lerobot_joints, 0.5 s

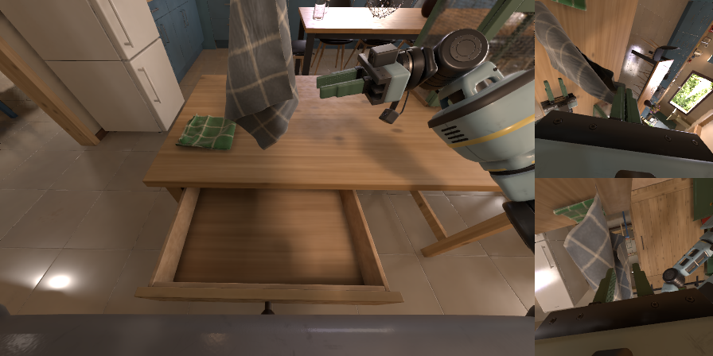R joints 98 40 -42 89 128 -66 -52, 579 -111 1024, 1 98 -20, -100 1 0, 30. L joints 161 8 -71 57 79 -91 -42, 622 29 1296, 73 -19 -66, 67 1 74, 2. Torso joints 295. Base. Head 0 52. Camera 223 0 1188, 62 0 -79, 0 -100 0
{"right_j1.pos": 98.4, "right_j2.pos": 39.9, "right_j3.pos": -42.5, "right_j4.pos": 88.7, "right_j5.pos": 128.1, "right_j6.pos": -66.2, "right_j7.pos": -52.3, "right_grip.pos": 28, "left_j1.pos": 161.4, "left_j2.pos": 7.8, "left_j3.pos": -71.5, "left_j4.pos": 57.2, "left_j5.pos": 79.3, "left_j6.pos": -90.5, "left_j7.pos": -42.4, "left_grip.pos": 2, "t1.pos": 294.8, "forward.pos": 0.0, "left.pos": 0.0, "turn_left.pos": 0.0, "pan.pos": 0.1, "tilt.pos": 52.0}

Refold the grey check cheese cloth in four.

{"right_j1.pos": 98.4, "right_j2.pos": 38.9, "right_j3.pos": -42.9, "right_j4.pos": 88.9, "right_j5.pos": 127.1, "right_j6.pos": -65.3, "right_j7.pos": -51.8, "right_grip.pos": 28, "left_j1.pos": 161.4, "left_j2.pos": 7.8, "left_j3.pos": -71.5, "left_j4.pos": 57.3, "left_j5.pos": 79.2, "left_j6.pos": -90.5, "left_j7.pos": -42.3, "left_grip.pos": 2, "t1.pos": 294.8, "forward.pos": 0.0, "left.pos": 0.0, "turn_left.pos": 0.0, "pan.pos": 0.1, "tilt.pos": 51.9}
